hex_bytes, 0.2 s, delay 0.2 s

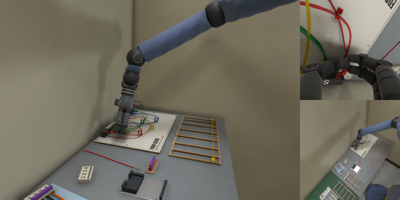R -126 411 873, -17 93 -34, 15 -31 -94, 0, tips 0 -12 158, 15 3 160, -15 4 160. Base. Camera 446, 1 27 96, 100 -4 0

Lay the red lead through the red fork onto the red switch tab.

80D8008048098027F3FFF8007EA80D80080080080080C8108008007FD
